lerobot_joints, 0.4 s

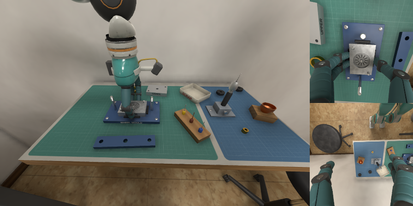R joints 4 130 14 128 126 -71 -50, 302 -320 266, 0 0 -100, 0 100 0, 126, tips 0 -75 146, 12 74 147, -12 74 147. L joints 98 40 -102 100 -91 62 -101, 430 66 32, 2 0 -100, -100 2 -2, 53, tips 0 36 146, 12 -34 147, -12 -34 147. Torso joints 478. Base. Head 0 40. Camera 193 0 241, 76 0 -64, 0 -100 0
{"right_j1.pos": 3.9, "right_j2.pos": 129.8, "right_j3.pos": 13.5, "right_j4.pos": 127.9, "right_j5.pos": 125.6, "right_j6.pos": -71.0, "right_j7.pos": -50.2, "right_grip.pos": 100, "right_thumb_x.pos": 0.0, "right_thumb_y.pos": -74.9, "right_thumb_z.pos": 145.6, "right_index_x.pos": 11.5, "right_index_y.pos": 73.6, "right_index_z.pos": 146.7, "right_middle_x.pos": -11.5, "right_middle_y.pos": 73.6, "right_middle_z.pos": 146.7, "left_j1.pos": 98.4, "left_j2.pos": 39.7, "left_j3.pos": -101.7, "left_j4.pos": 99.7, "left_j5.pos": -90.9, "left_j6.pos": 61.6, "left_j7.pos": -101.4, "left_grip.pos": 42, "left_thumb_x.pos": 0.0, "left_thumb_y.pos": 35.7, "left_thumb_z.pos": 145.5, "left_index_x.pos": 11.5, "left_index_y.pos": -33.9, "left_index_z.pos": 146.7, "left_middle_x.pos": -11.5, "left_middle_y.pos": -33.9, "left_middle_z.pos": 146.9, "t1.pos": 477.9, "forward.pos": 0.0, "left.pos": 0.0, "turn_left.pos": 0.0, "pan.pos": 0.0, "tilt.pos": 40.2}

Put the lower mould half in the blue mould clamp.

{"right_j1.pos": 4.1, "right_j2.pos": 129.7, "right_j3.pos": 13.5, "right_j4.pos": 127.9, "right_j5.pos": 125.6, "right_j6.pos": -71.1, "right_j7.pos": -50.1, "right_grip.pos": 100, "right_thumb_x.pos": 0.0, "right_thumb_y.pos": -74.9, "right_thumb_z.pos": 145.6, "right_index_x.pos": 11.5, "right_index_y.pos": 73.6, "right_index_z.pos": 146.8, "right_middle_x.pos": -11.5, "right_middle_y.pos": 73.6, "right_middle_z.pos": 146.8, "left_j1.pos": 99.2, "left_j2.pos": 40.4, "left_j3.pos": -101.1, "left_j4.pos": 100.4, "left_j5.pos": -90.0, "left_j6.pos": 62.4, "left_j7.pos": -101.6, "left_grip.pos": 53, "left_thumb_x.pos": 0.0, "left_thumb_y.pos": 42.7, "left_thumb_z.pos": 145.4, "left_index_x.pos": 11.5, "left_index_y.pos": -41.1, "left_index_z.pos": 146.7, "left_middle_x.pos": -11.5, "left_middle_y.pos": -41.5, "left_middle_z.pos": 146.9, "t1.pos": 477.8, "forward.pos": -0.2, "left.pos": 0.0, "turn_left.pos": 0.0, "pan.pos": -0.1, "tilt.pos": 40.1}
